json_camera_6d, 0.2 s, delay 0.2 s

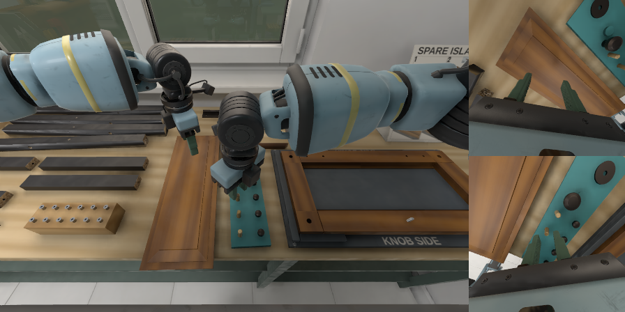R 9 83 432, 0 66 75, 71 -53 47, 26. L -127 -37 502, 1 66 75, 48 66 -58, 60. Base. Head 0 49. Camera 443, 0 -66 -75
{"right": {"position": [0.009, 0.083, 0.432], "rotation": [-0.705, -0.533, 0.468, 0.709, -0.528, 0.468], "gripper": 0.026}, "left": {"position": [-0.127, -0.037, 0.502], "rotation": [0.878, -0.364, 0.309, 0.478, 0.657, -0.583], "gripper": 0.060}, "base": [0.000, 0.000, 0.000], "head": [-0.001, 0.849]}

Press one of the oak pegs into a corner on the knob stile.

{"right": {"position": [0.008, 0.098, 0.450], "rotation": [-0.705, -0.532, 0.468, 0.709, -0.528, 0.468], "gripper": 0.026}, "left": {"position": [-0.126, -0.037, 0.502], "rotation": [0.878, -0.364, 0.309, 0.478, 0.657, -0.583], "gripper": 0.060}, "base": [0.000, 0.000, 0.000], "head": [-0.002, 0.849]}
